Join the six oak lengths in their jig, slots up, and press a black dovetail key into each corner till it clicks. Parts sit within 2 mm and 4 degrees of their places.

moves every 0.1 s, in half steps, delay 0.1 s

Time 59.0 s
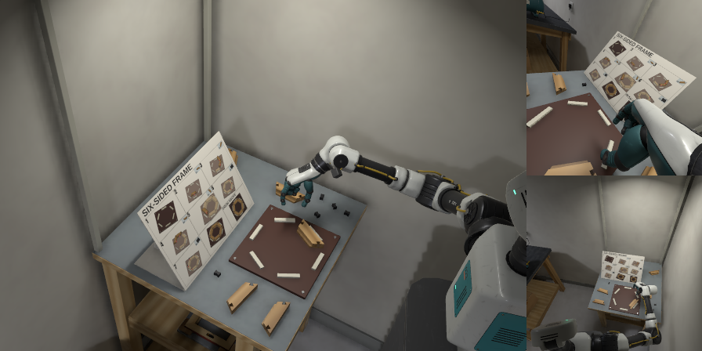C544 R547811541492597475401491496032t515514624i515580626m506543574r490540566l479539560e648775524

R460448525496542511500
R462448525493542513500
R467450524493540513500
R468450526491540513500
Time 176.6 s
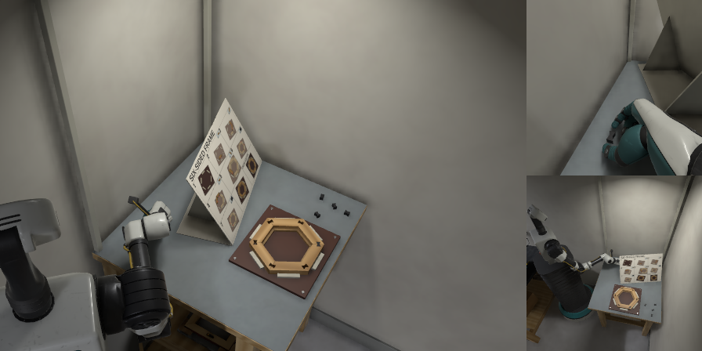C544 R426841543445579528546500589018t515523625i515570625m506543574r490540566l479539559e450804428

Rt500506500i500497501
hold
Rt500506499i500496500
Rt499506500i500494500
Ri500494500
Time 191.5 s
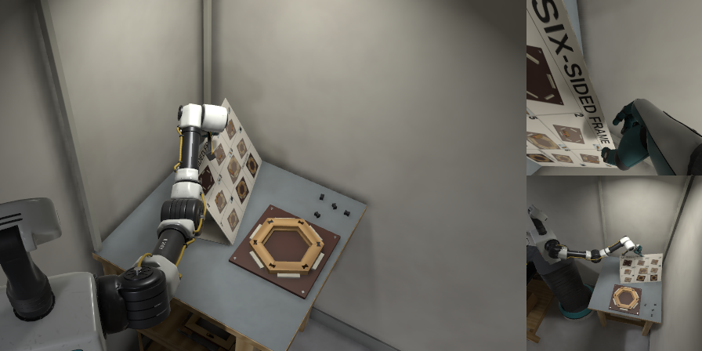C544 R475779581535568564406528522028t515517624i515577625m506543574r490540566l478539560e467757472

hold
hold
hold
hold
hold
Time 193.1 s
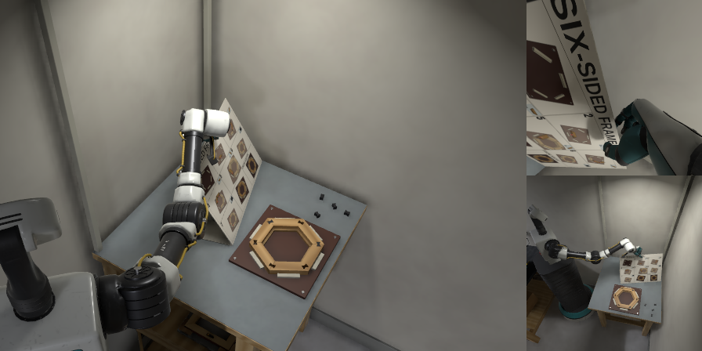C544 R476782581535568564406528522014t515526624i515568626m506543574r490540566l478539560e468759472

Rt500504500i501494500
Rt500504500i501494500
Rt500504500i501494500
Rt500505500i500494500
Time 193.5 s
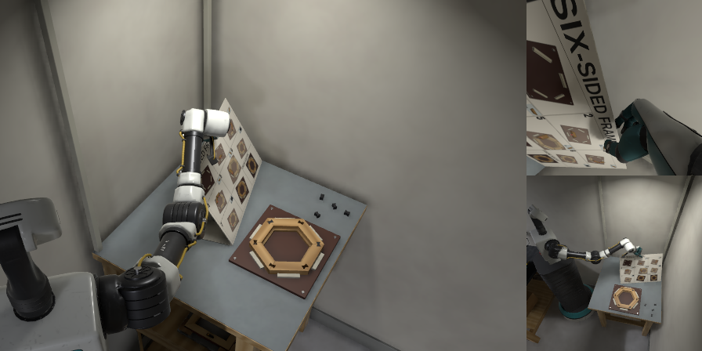C544 R476782581535568564406528522005t515531625i516560626m506543574r490540566l478539560e468759472

Rt500505500i500494500
Rt500505500i501494500
Rt500505500i501495499
Rt500505500i501498499
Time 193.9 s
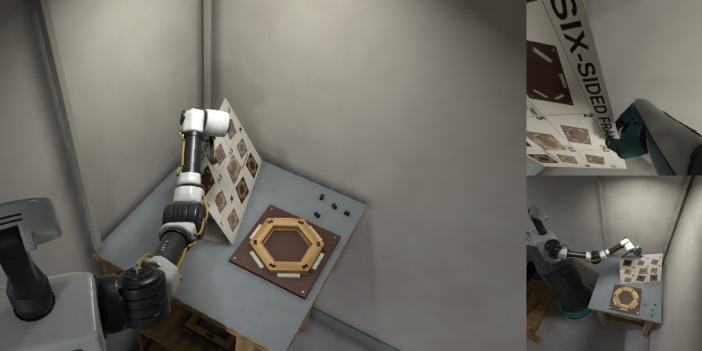C544 R476782581535568564406528522000t515536625i516554626m506543574r490540566l478539560e468759472

Rt500502499i500497499
Rt501514494i502487495m500500498r500500498l501501498
R507492493t503525489i504476489m500500497r500500497
R520484490t504533484i506471484m500500497l501500497
R540476485m500500497r500500497l501500497
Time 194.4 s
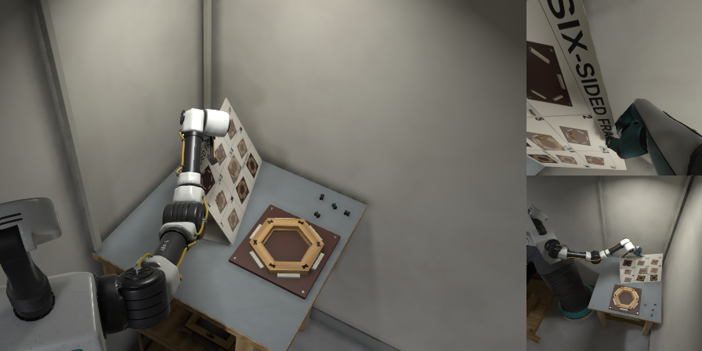C544 R476782581535568564406528522000t515537625i517550625m506544573r490540565l479539559e468759472

R557468481m500500497r500500497
R569460479i506471484m500500497r500500497l501500498
R580452477t505530485m500500497r500500497l500500498
R572436478
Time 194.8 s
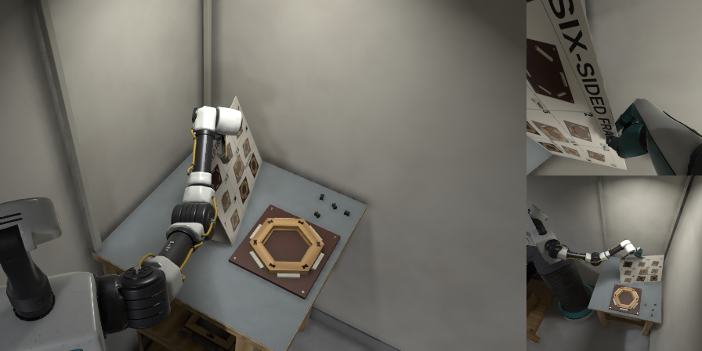C544 R486777578535568564406528522000t515539624i517550625m506544569r490540561l479539555e475757471

R548416475500502500500m500500497r500501497l500500498
R517416465502504500500
R489438445500510500500t503531485m500500497r500501498l500501498
R472468427500512498500
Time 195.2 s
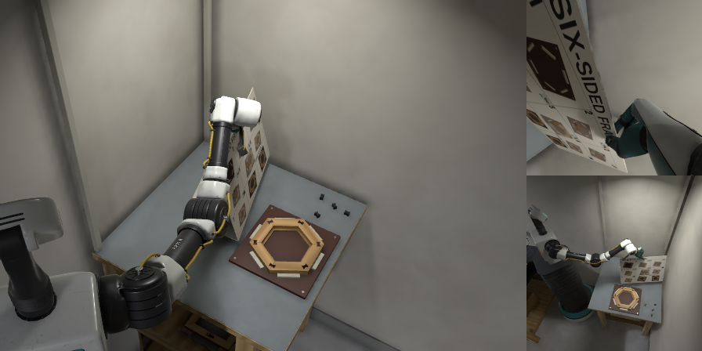C544 R497764574536568564407527523000t516538624i517550625m506544566r490540558l479539553e482753470

R460484413500516500500
R458494402500516500500m500501499r500501499l500501499
R455498397498518500500
R455498397498518500500
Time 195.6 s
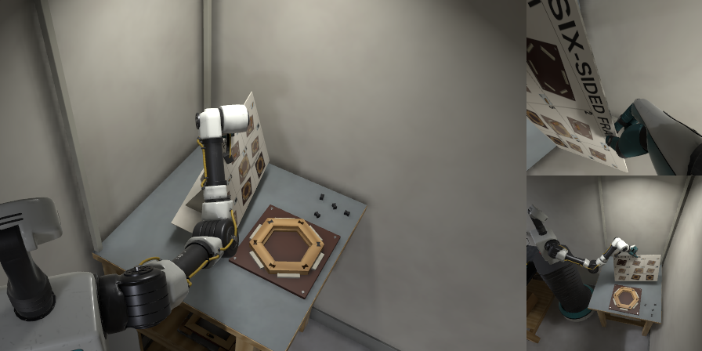C544 R491760559542567561409527532000t516538624i517550625m506544564r490541557l478541552e489766461

R455496399498518502500r499502499l500501500
R456500402500518502500
R461516409500516500500
R462536423498514500500
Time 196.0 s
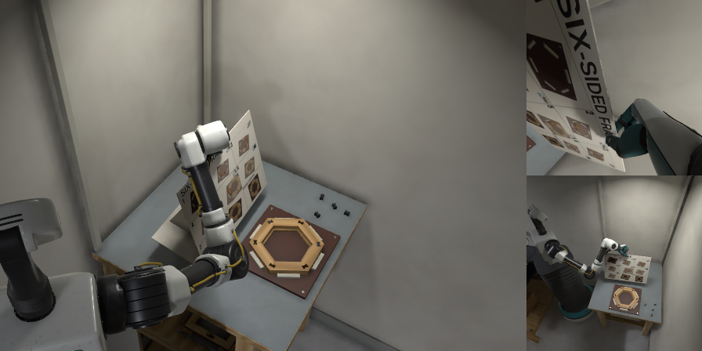C544 R484760542547568556413527541000t516538624i517550625m506545563r490543556l478542551e495774452

R459558459
R454570497
R438566526500502500500
R425552538
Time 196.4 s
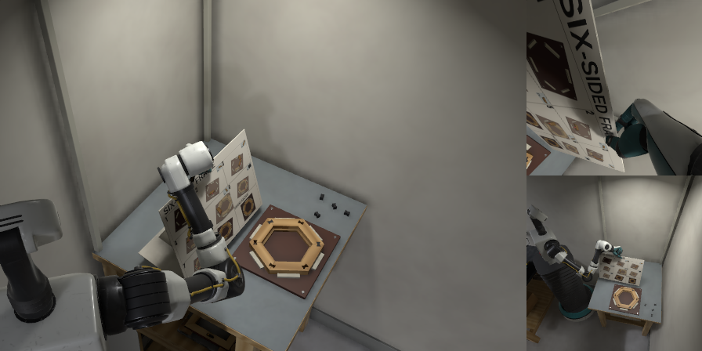C544 R476770531551568552416527547000t516538624i517550625m506545563r489543556l478542551e490784445

R423534538
R435526532
R455520520
R471512513
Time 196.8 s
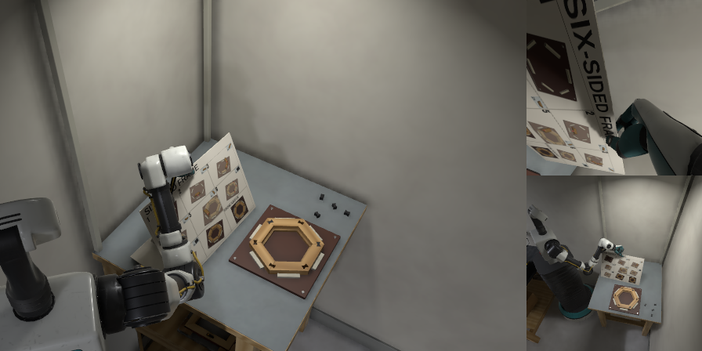C544 R463779538552568552416528548000t515539624i517550625m506545563r489543556l478542551e466791448

R485506503
R492500500
R496498497
hold
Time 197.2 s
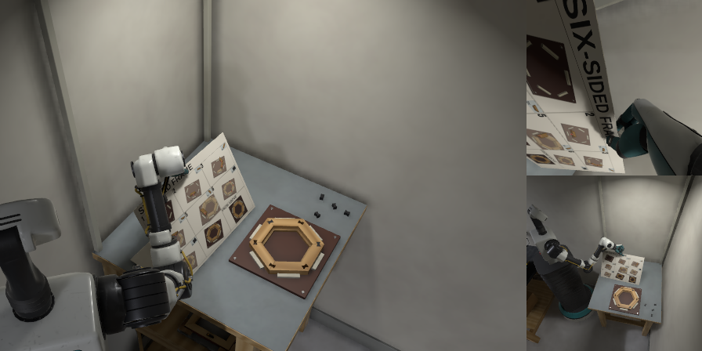C544 R459782540552568552417528548000t514539624i517550625m506545563r489543556l478542551e461792448

Rt505529486i506472485
Rt502515495i502486495
Rt500499500i500501500
Rt500498500i500502500
Rt500496500i499504500
R498498498t501490499i498516500m500499503r500498502l500499502
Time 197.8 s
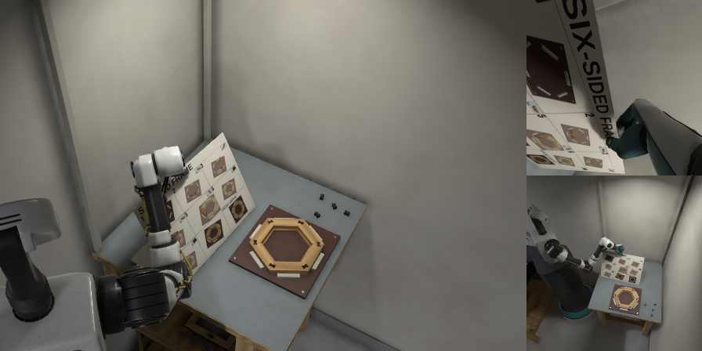C544 R459782540552568552417528548000t514536624i517551625m506545563r489543556l478542551e461792448

Rt501477499i498532499m500499507r500499504l500499503
Rt501482500i499531495m500498505r500498507l501498505
Rt500491500i500515498m500500506l501499503
Ri500499500m500500505r500500504l501498504
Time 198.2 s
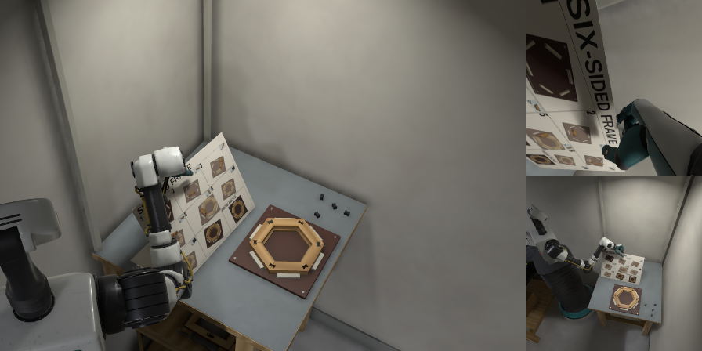C544 R459782540552568552417528548022t515521624i515572626m506543568r490542559l478541553e461792448

Ri500494502r500500502
Rr500500502l501499503
Rr500500502
R494480501m500500501r500500502
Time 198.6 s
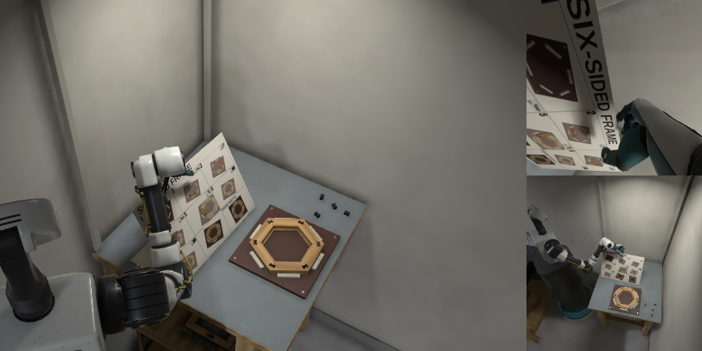C544 R459782540552568552416527548028t515517624i515577625m506543573r490541564l479539558e461792448

R485458505
R478438510
R473434511
R478442510501502504500
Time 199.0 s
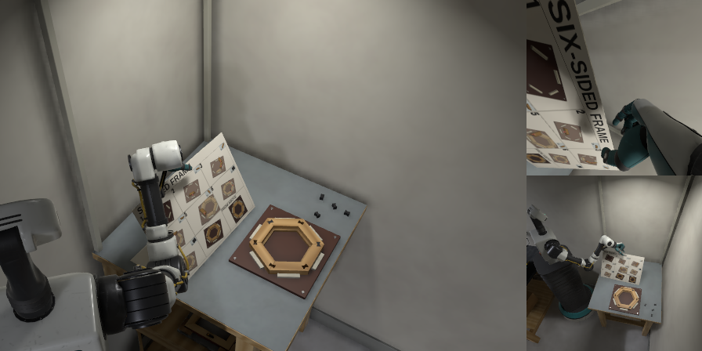C544 R457776542552568552416527548028t515517624i515577625m506543574r490541566l479539559e457788452

R488454508506506511500
R498460510511508518500
R501456515515512527500
R501450516516514532500
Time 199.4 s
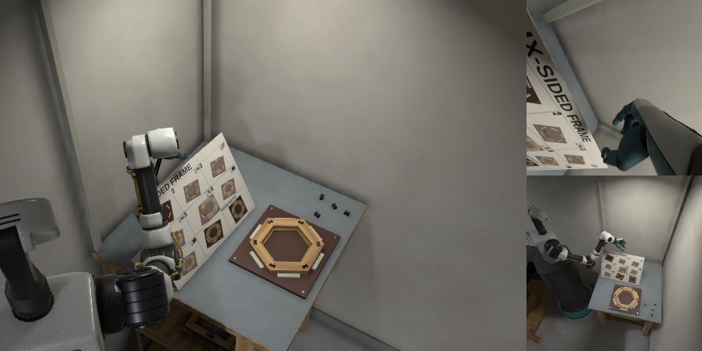C544 R454767544549569553416521551028t515517624i515577625m506543574r490541566l479539559e454784457

R499448516516514534500
R499446516516514534500
R499446516515514536500
R499446516515514536500
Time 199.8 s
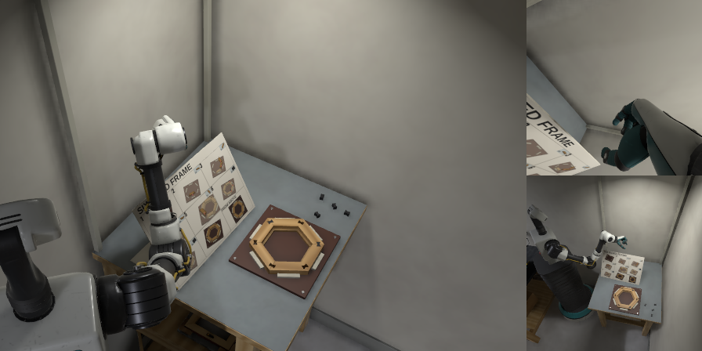C544 R454758548539573556420497560028t515517624i515577625m506543574r490541566l479539559e460781459

R501446515515514536500
R503448515516514534500
R504448513516514534500
R504448513515514536500
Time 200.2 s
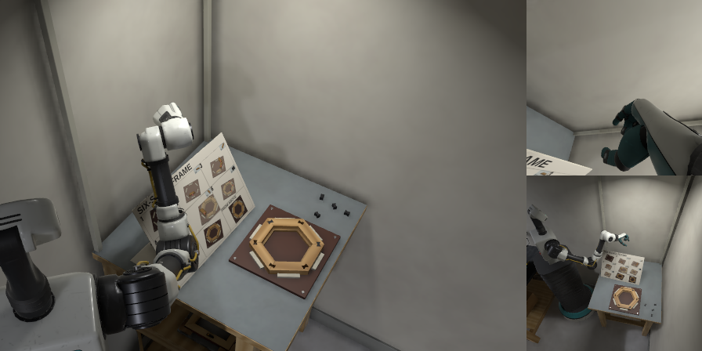C544 R454750551528575559428476565028t515517624i515577625m506543574r490541566l479539559e464779460

R504446513513512535500
R504448513513512535500
R505446515513514535500
R506450513511514535500
